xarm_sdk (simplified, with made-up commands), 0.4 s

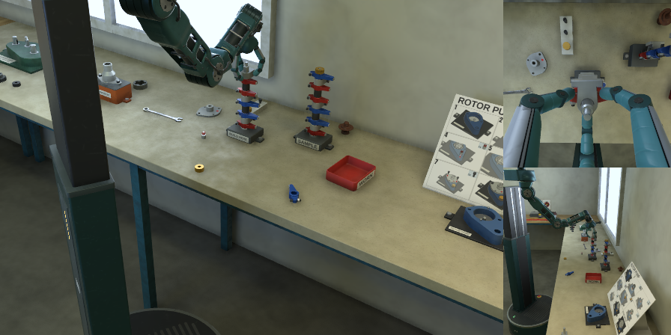R 504 375 242, 16 10 -98, 2 -99 -10, 45, tips 0 -31 152, 27 16 152, -26 15 152. Base. Camera -299 -1302 1037, 38 76 -53, 90 -43 2
arm.set_servo_cartesian([503.7, 375.2, 241.5, -174.2, -9.5, 0.0])
arm.set_gripper_position(256)
arm.move_thumb(0.0, -30.8, 152.5)
arm.move_index(27.1, 15.6, 152.4)
arm.move_middle(-25.7, 14.9, 152.2)
base.move(0.0, 0.0, 0.0)

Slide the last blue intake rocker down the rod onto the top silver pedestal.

arm.set_servo_cartesian([503.6, 374.8, 258.4, -174.2, -9.5, 0.0])
arm.set_gripper_position(264)
arm.move_thumb(0.0, -30.3, 152.4)
arm.move_index(27.2, 15.9, 152.3)
arm.move_middle(-26.8, 15.0, 152.2)
